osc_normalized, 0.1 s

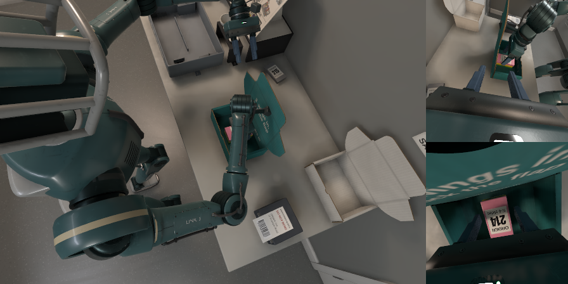R 509 0 861, 21 -1 -98, -2 -100 0, 72. L 566 185 1027, -4 -82 -58, -100 3 2, 50. Base. Camera 224 -282 1682, 18 30 -94, 94 -34 7

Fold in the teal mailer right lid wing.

[-0.008, -0.109, 0.082, 0.000, 0.000, 0.000, -0.31, 0.003, -0.043, -0.018, 0.000, 0.000, 0.000, 0.10, 0.000, 0.000, 0.000]
